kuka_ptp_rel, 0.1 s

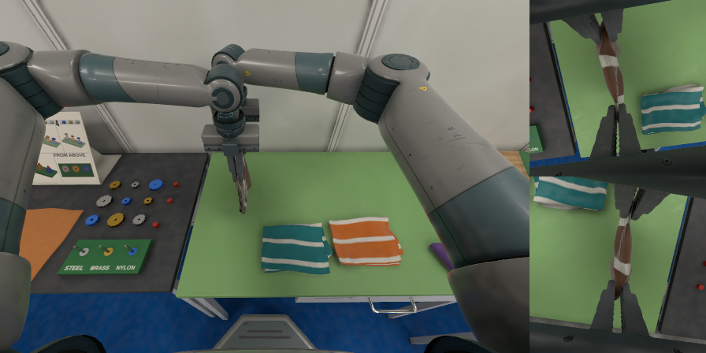R joints 96 3 -93 75 -84 89 71, 638 80 1038, 0 0 -100, -1 100 0, 10. L joints 101 28 -97 116 97 -84 88, 515 79 1039, 1 0 -100, 1 -100 0, 5. Torso joints 743. Base. Head 0 48. Camera 136 1 1466, 67 0 -75, 0 -100 0

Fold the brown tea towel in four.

R: PTP_REL {A1 0.04, A2 -1.41, A3 0.08, A4 -0.44, A5 0.07, A6 0.00, A7 0.97}
R: GRIP(6.2)
L: PTP_REL {A1 0.18, A2 1.96, A3 0.09, A4 1.69, A5 0.04, A6 -0.24, A7 -0.25}
L: GRIP(0.0)
